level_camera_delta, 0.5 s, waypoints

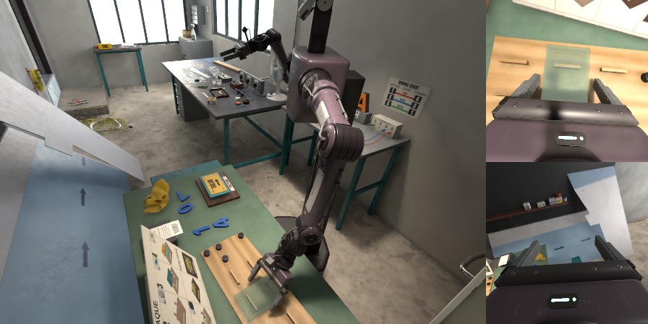R -95 290 1403, -93 29 -21, -22 2 98, 110. L 78 837 443, -48 82 -32, -56 0 83, 108. Base. Camera 878, 1 57 82, 100 -2 0

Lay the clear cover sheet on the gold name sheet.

R500500500500500500500 L500507500501501500477 B500500500
